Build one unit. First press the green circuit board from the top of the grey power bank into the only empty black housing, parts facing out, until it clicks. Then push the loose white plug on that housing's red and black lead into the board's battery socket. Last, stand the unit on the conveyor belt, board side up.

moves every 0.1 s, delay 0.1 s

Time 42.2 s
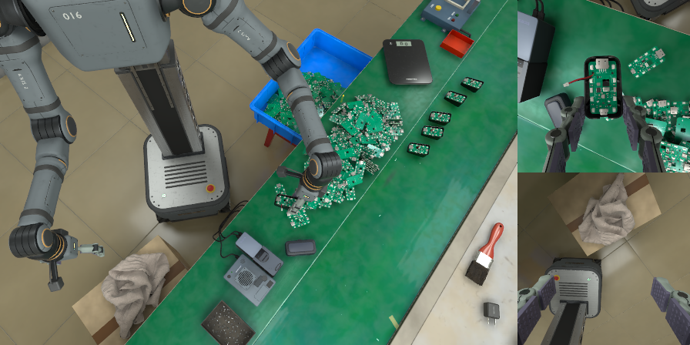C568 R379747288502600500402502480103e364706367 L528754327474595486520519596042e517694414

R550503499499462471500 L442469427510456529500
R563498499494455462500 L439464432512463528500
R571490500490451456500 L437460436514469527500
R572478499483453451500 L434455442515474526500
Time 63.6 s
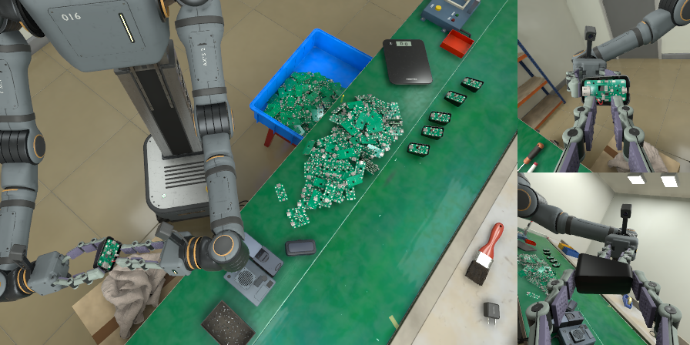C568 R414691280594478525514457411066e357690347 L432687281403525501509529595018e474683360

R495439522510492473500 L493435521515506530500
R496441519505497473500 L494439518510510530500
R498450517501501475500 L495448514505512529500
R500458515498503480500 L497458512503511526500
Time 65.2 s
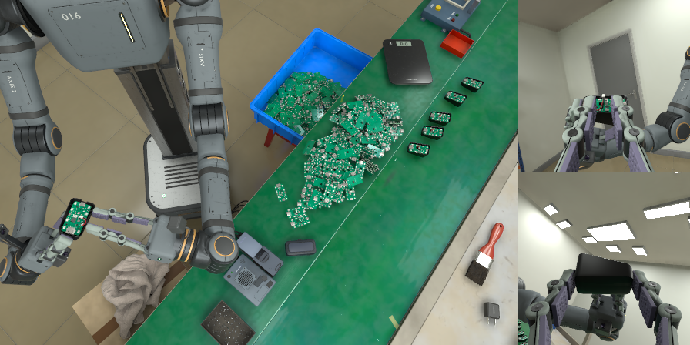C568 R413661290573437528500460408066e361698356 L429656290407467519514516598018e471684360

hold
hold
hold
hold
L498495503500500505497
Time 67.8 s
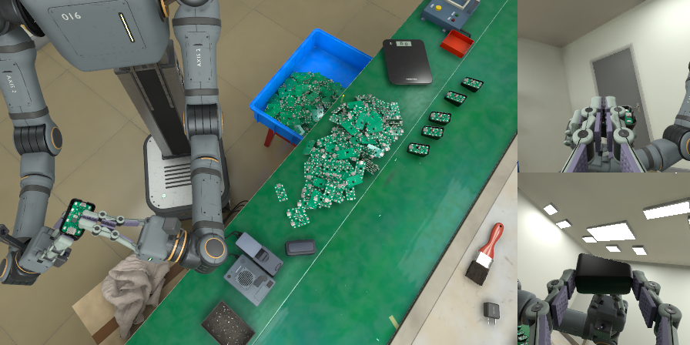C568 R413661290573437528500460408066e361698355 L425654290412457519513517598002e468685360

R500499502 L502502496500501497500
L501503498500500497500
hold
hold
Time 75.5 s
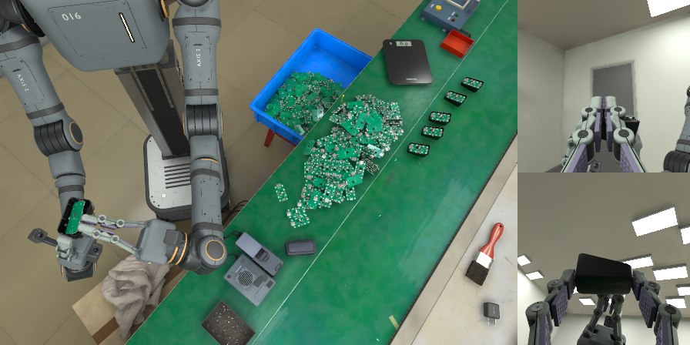C568 R415661291536409522483471406066e375697356 L427651288415450516518500598002e467685360

L497497503
L497497503
L497497503
L497498503
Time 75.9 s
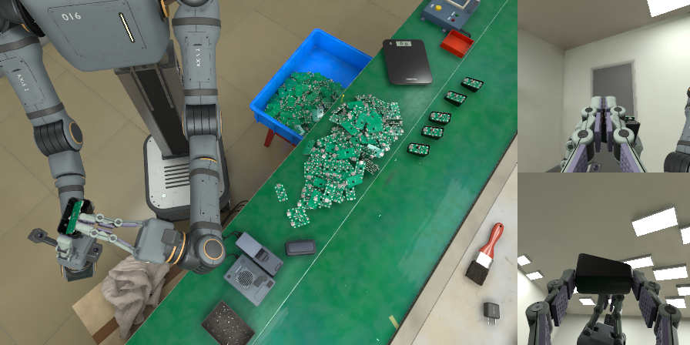C568 R415661291536409522483471406066e375697356 L426651288415450516518500598002e467685360

L497498503
hold
hold
hold
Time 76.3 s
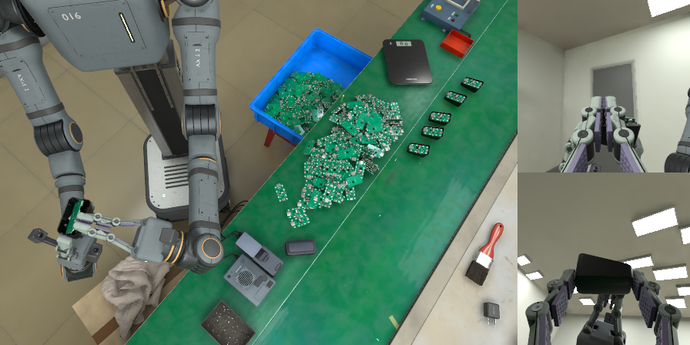C568 R415661291535409522483471406066e375697356 L425650288415450516518500598002e466685361

L499499502500500500510
L499499502500500500507
hold
hold
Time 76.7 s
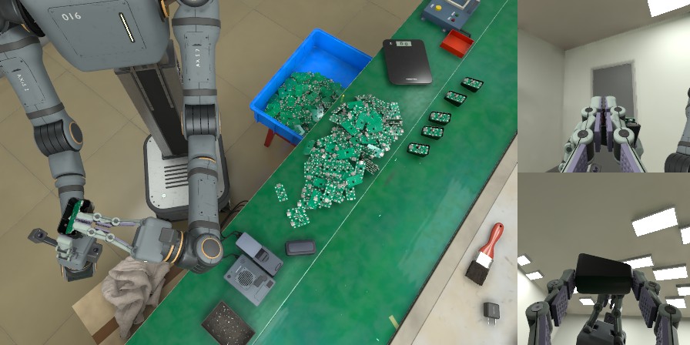C568 R415661291536409522483471406066e375697356 L425650288415450516518500598005e466685361

hold
L500498502
hold
hold
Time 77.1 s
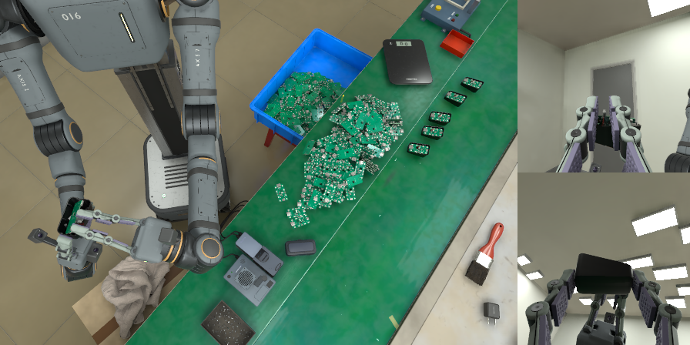C568 R415661291536409522483471406066e375697356 L425650288415450516518500598013e466685361

hold
hold
L500495502499499496540
L501491503498498491540
R499499501 L500490504495496482540
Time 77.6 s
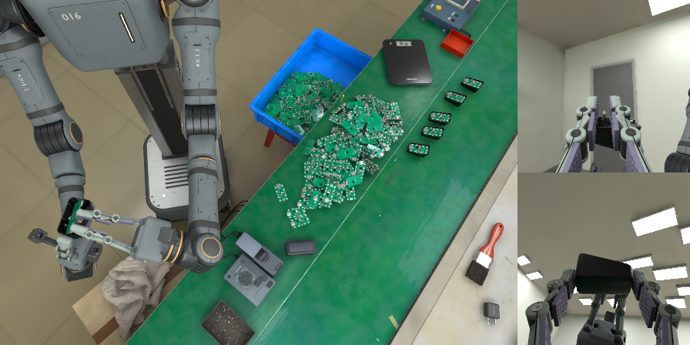C568 R415661291536409522483471406066e375697356 L425650288414452515518500598013e466685361

R499499501500499500500 L498492506494494474540
R499499501500498500500 L496495507493492468540
R499499501 L495496508492491465540
R498499501500498500500 L494497507492491464500
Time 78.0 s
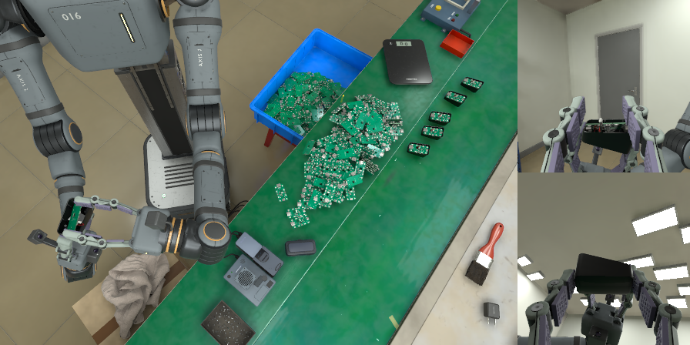C568 R415661290535409522484471406066e375696356 L424647290403480512511502599052e469685360

R498499501500498500500 L494497507493491465500
L494497506494492471500
L496497505495494477500
L497498503497497486500
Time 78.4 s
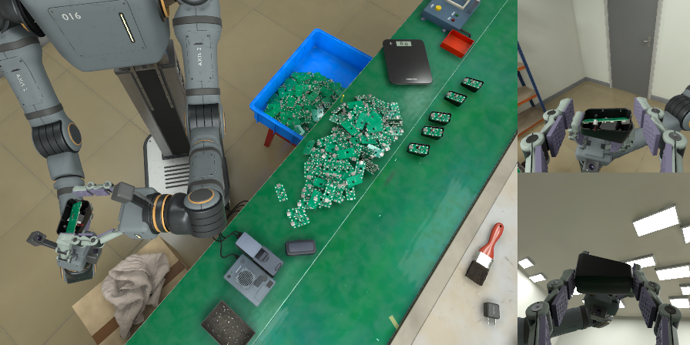C568 R415661290535409523486471405066e375695355 L422647291402517502503507600072e469682358

hold
hold
hold
hold
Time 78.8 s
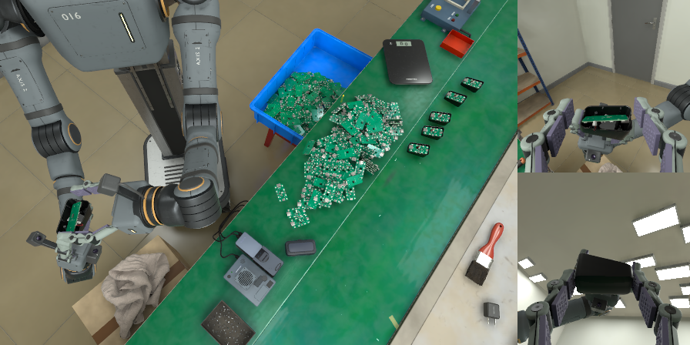C568 R415661290535409523486471405066e375695355 L422647292404526500502508600072e468680357

L500499502
hold
hold
R499498502
hold
hold
R499499502
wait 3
L499502502501500501496
L499505501502500502500
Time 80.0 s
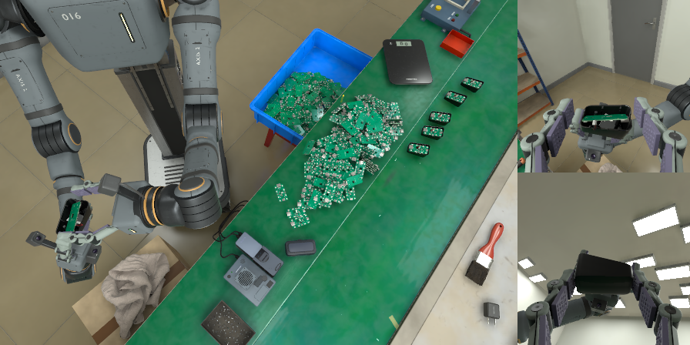C568 R414661290535409523486471405066e375696355 L422647292403526500502508600072e468680357

L499507501503501503500
L500508501504501504500
L500508501504501504500
L500508501504501504500
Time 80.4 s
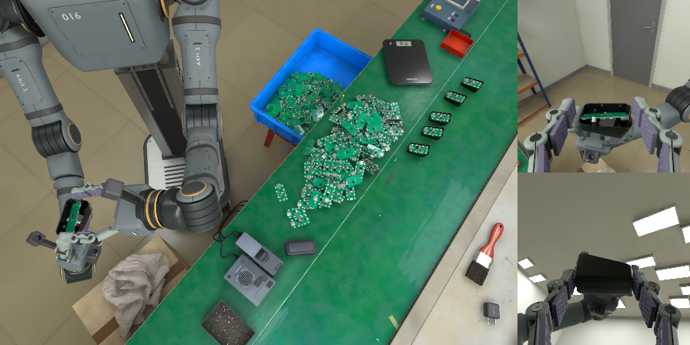C568 R414661290535409523486471405066e375695355 L421649292403523501503505600068e468681358

L499505501
hold
hold
hold
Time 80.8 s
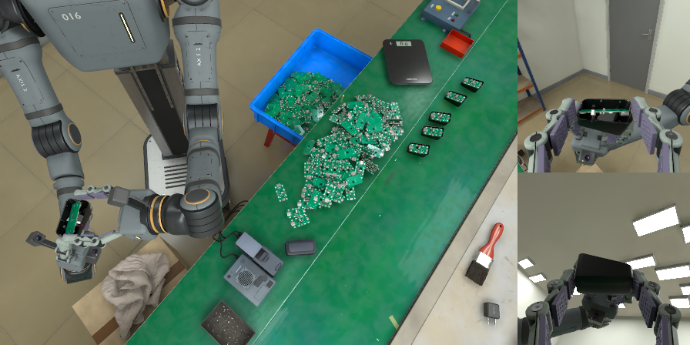C568 R414661290535409523486471405066e375695355 L421651291402520503504502600068e468682359

L500499501500500500487
hold
L500499501
hold
hold
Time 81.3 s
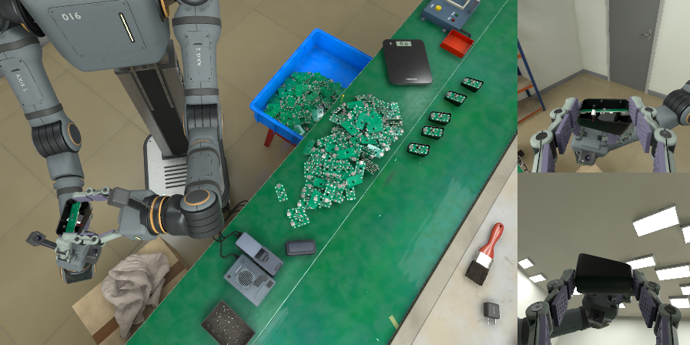C568 R414661290535409523486471405066e375696355 L421651291402520503504502600059e468682359

hold
L499499502500500500495
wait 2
L501496501
L502493501
L502493501
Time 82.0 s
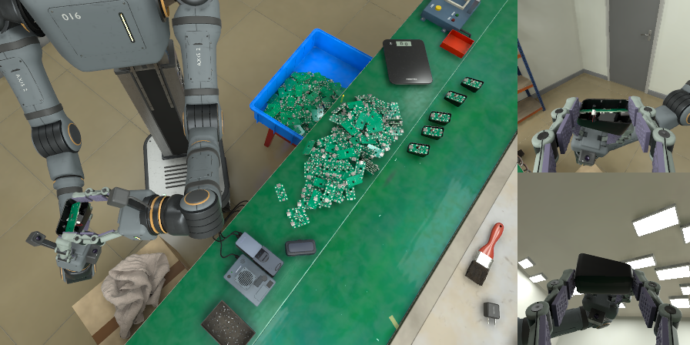C568 R414661290535409523486471405066e375695355 L421651291402520503504502600059e468682359

hold
hold
hold
R498498501500500502500 L498493501499500502500
R496498500499500503500 L497486501498500503500
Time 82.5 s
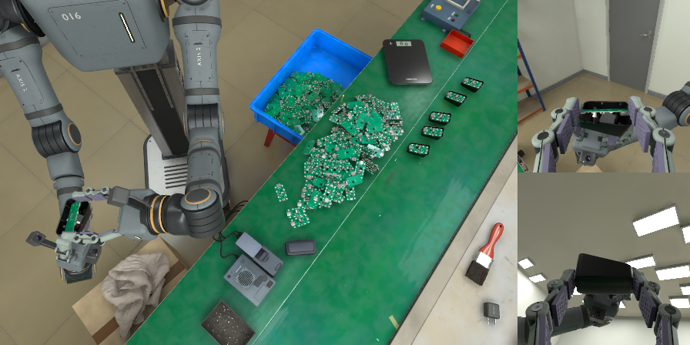C568 R414661290535409523486471405066e375696355 L422650291402520503504502600059e469681358

R493498499499500505500 L495479500497500504500
R492497497499499506500 L495476499494501504500
R492495496499499506500 L495477497487503503500
R492494494499499506500 L496481495477505502500
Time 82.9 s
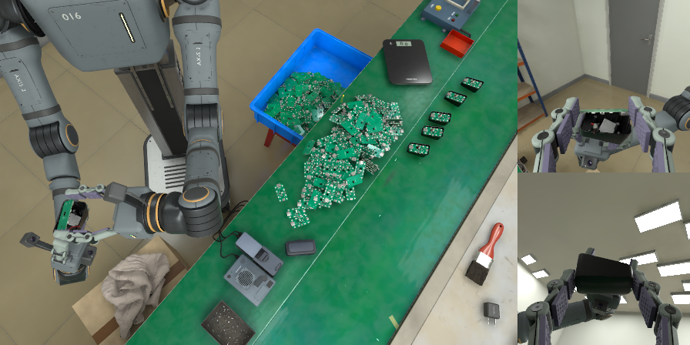C568 R413661289539411523488470405066e373696354 L421644291401516503504505600059e468680357

R492493493499499507500 L497482494466506500500
R492492492499499507500 L497482493457507498500
R492490491499499508500 L498480492450508495500
R492489491499499507500 L498480492445510494500
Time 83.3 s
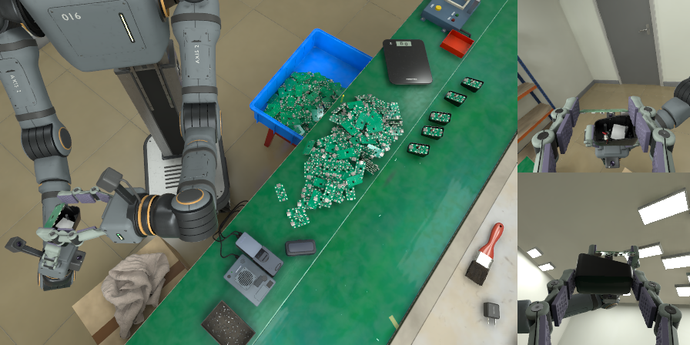C568 R410659286545415525492468406066e369694352 L420638288401517504510537592059e468674354

R492488491500499507500 L498481491443512493500
R493488490500499507500 L499483490443514493500
R494488489500499507500 L499484490443515493500
R494487489500498507500 L500485490444516492500
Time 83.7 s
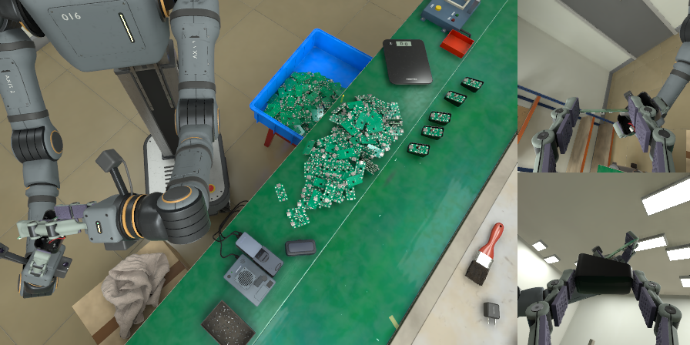C568 R408656283552419526495467406066e366691348 L419632285404526503524583551059e468664349

R495486490500498507500 L499486490444517492500
R496486490501498506500 L499488490445519491500
R496486490501498506500 L498491491446521490500
R497487491501498505500 L498493491447522489500
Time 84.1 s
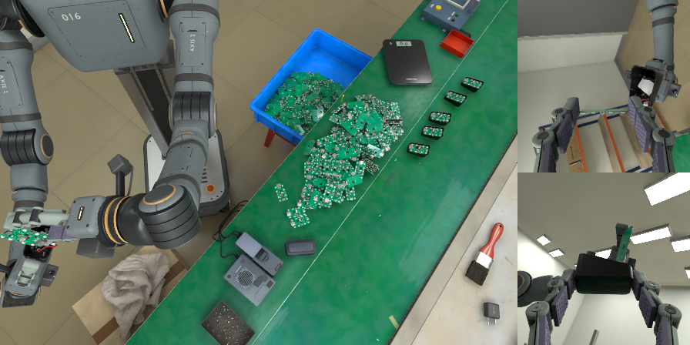C568 R406652278558423527500467406066e364686344 L419628281407537502536592487059e467653347

R498487491501498504500 L498494491448524489500
R499487492501498504500 L498496492449525488500
R500487493 L499498493451528487500
R500488495501498502500 L500501494453529486500
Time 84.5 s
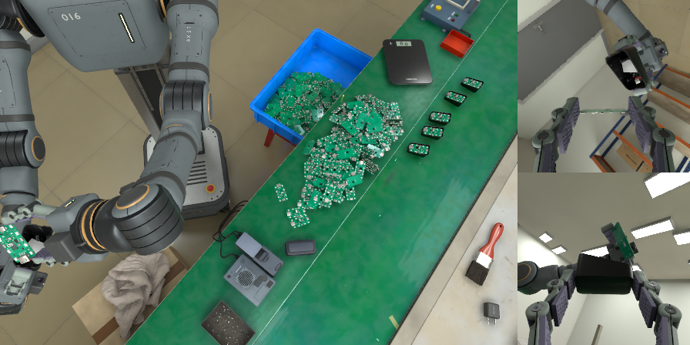C568 R405649274561426528504468405066e363681340 L418626277413549501534562430059e466642345

R501489496 L500501495458529486500
R502490497 L501502497463526487500
R503491498501499500500 L501503499471521489500
R504492500501499499500 L501505500478516490500
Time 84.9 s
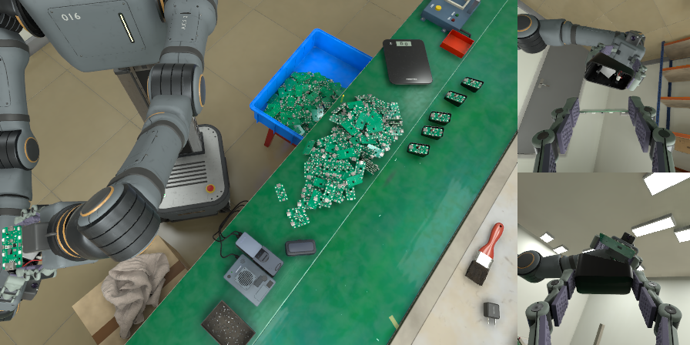C568 R405646272562426528506469405066e363676337 L418627274422562501512516402059e464630346

R505494501502499498500 L501508501487510492500
R505495503501499497500 L500510502
R504496503 L500508503498501497500
hold
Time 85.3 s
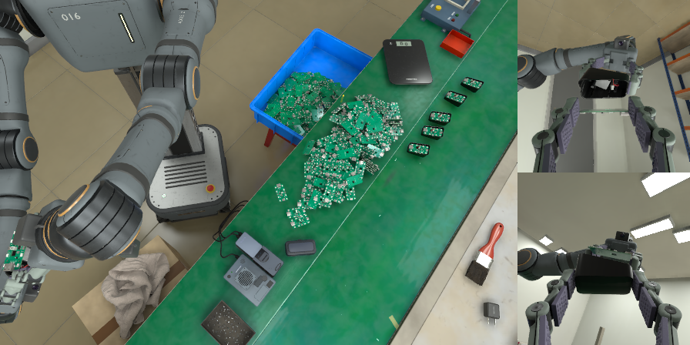C568 R406644271560425528507470405066e364674336 L418629273428569499498497400059e462627347

hold
hold
hold
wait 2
R501498505 L502500504
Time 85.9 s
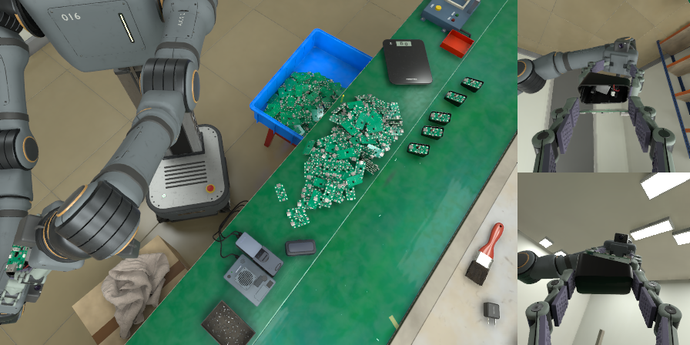C568 R407644271559424528507470405066e365673335 L418631273429570499498496400059e462628346

R501498506
hold
hold
hold
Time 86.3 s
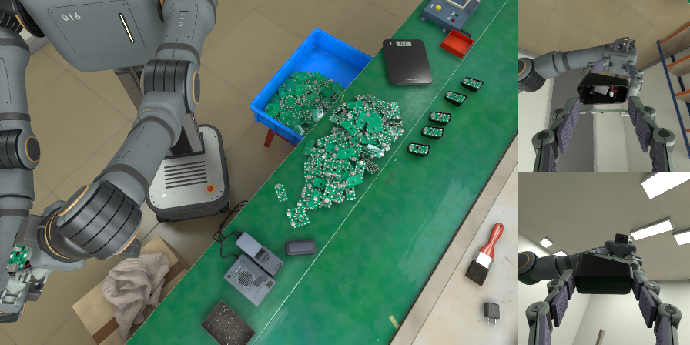C568 R407644271559424528507470405066e365674336 L418631273429570499498497400059e462629346

hold
L500503504
L500506504499501500500
L500509504
L499509504
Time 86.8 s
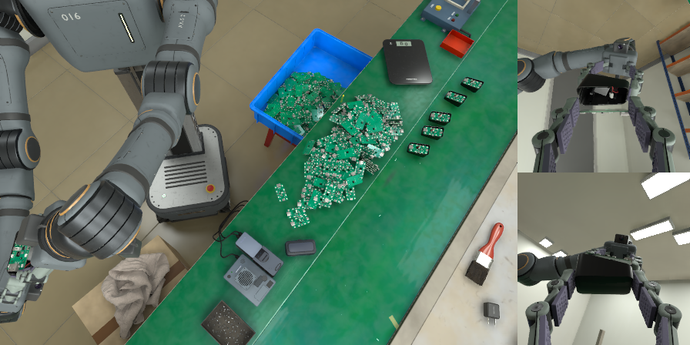C568 R407644271559424528507470405066e365674336 L418631273429570499498496400059e462630346

L499507504
L499505504
L499503503
hold
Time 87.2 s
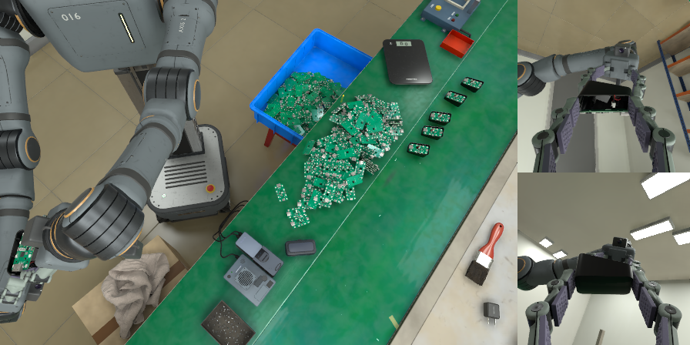C568 R407644271559424528507470405066e365674336 L417634274429570499498496400059e461634346

hold
hold
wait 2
L500499502500500501510
L500499502500500501509
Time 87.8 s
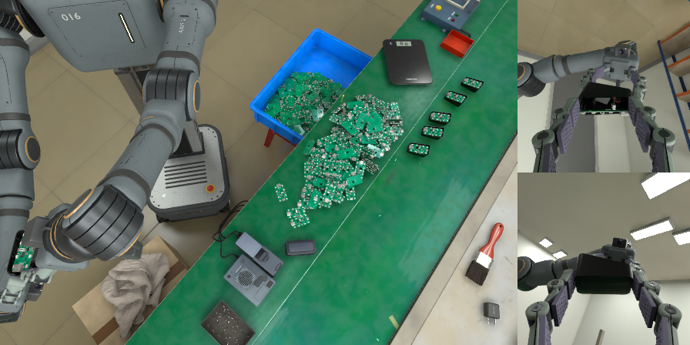C568 R407644271559424528507470405066e365674336 L417635274429570499498496400059e461635346

hold
hold
hold
hold
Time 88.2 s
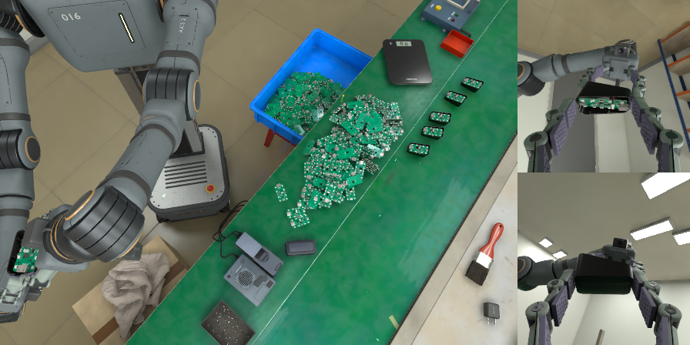C568 R407644271559424528507470405066e365674336 L417635273428570499498496400068e461634346

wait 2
R497499503 L501493503
R494501503 L501487503501499501460
R491504504 L501485504507496503460
R491506506500501500500 L501488505514491506460
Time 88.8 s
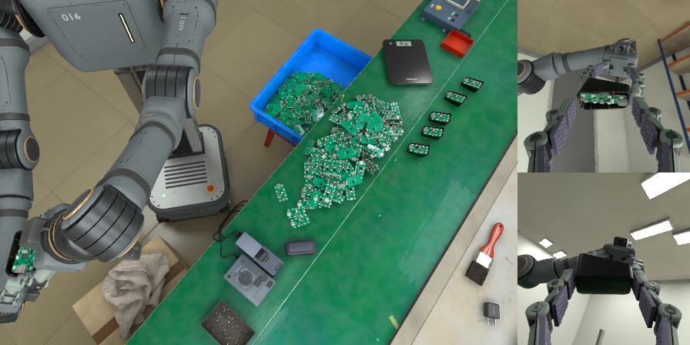C568 R406644271559424528507470405066e364674336 L417632273428569499498497400065e462632346

R492507508 L500492507523485509460
R494508510500502498500 L501496507531479512468
R495510511500502497500 L502498509540473514500
R497511512500502496500 L504500510547470515500
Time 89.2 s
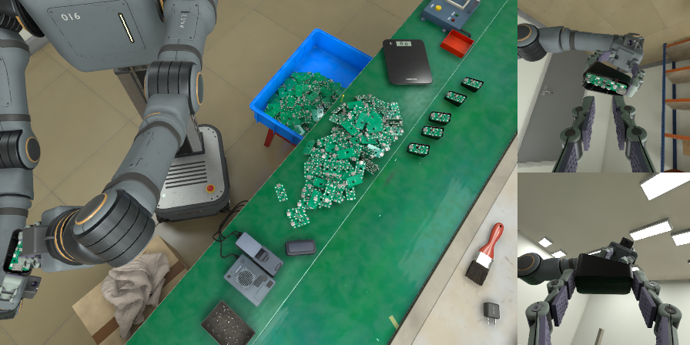C568 R403647273559424527505470405066e363678338 L417630274421561503515524404017e463630346

R499512514499502495500 L505505512552471515500
R500512515499502495500 L505510512556474514500
R502513516499502494500 L506515512559477513500
R503513517500502493500 L507517513560478513500
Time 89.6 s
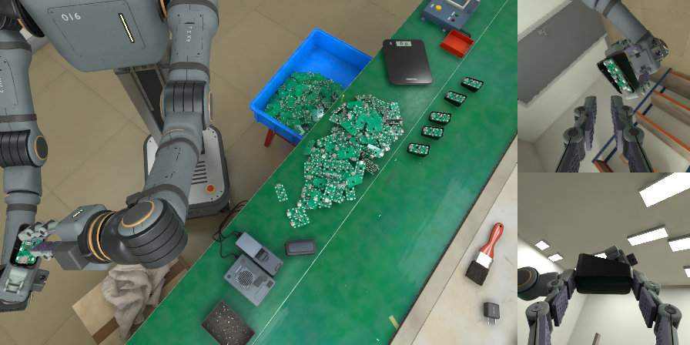C568 R403651276555421526501470405066e363684342 L418632277411544506533575442017e466644346

R505513517500502493500 L508519513562481511500
R507512518500503493500 L509521513563484510500
R508511518500503493500 L510521513564488509500
R509511517500502492500 L511521513565490508500
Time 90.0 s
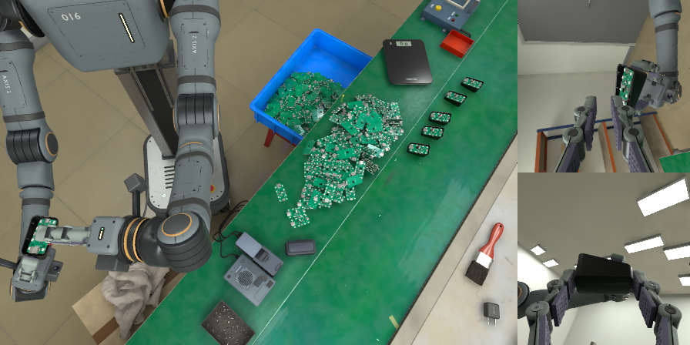C568 R404656281550417524496470405066e365690347 L421638280404526511527596512017e469657348

R510510517500502492500 L511520513564493507500
R511509516500502493500 L511520512562495506500
R512507515500501493500 L511518512559498505500
R512505514500501494500 L511517511556500505500
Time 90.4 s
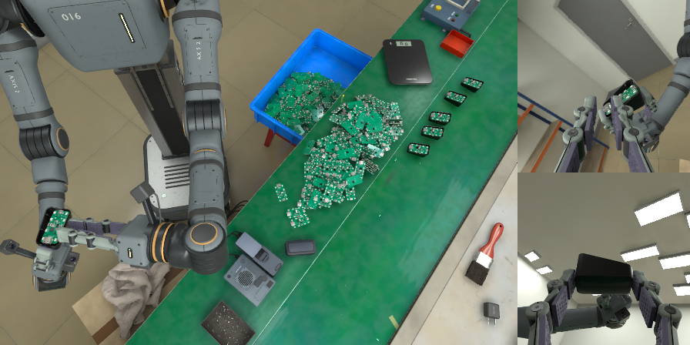C568 R408660286543413523491471405066e368694352 L425645284401508514516565574017e471668351

R512503512500501494500 L511514511550501504500
R512502511500501495500 L511511510543501504500
R512500510500501496500 L511506509533500502500
R512498508500500497500 L510503507524500501500
